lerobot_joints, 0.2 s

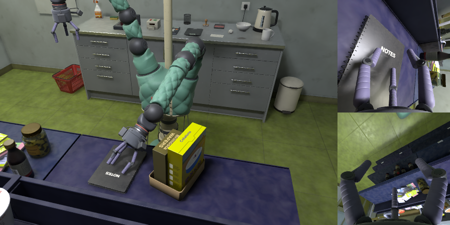R joints 17 -7 9 81 -19 91 -18, 375 -436 322, 0 0 -100, 0 100 0, 102. L joints -8 66 15 32 26 20 -146, 894 -34 41, 71 -46 -53, 44 -30 85, 66. Torso joints 265. Camera 1507 288 743, -80 -15 -57, -18 98 -1
{"right_j1.pos": 16.9, "right_j2.pos": -7.0, "right_j3.pos": 8.6, "right_j4.pos": 80.9, "right_j5.pos": -19.2, "right_j6.pos": 91.4, "right_j7.pos": -18.4, "right_grip.pos": 100, "left_j1.pos": -7.8, "left_j2.pos": 66.3, "left_j3.pos": 15.3, "left_j4.pos": 31.8, "left_j5.pos": 26.4, "left_j6.pos": 20.2, "left_j7.pos": -146.0, "left_grip.pos": 65, "t1.pos": 265.1}

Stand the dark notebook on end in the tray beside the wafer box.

{"right_j1.pos": 17.1, "right_j2.pos": -7.0, "right_j3.pos": 8.5, "right_j4.pos": 80.9, "right_j5.pos": -19.1, "right_j6.pos": 91.4, "right_j7.pos": -18.6, "right_grip.pos": 100, "left_j1.pos": -9.7, "left_j2.pos": 60.4, "left_j3.pos": 21.7, "left_j4.pos": 37.0, "left_j5.pos": 28.7, "left_j6.pos": 15.5, "left_j7.pos": -147.5, "left_grip.pos": 65, "t1.pos": 264.8}
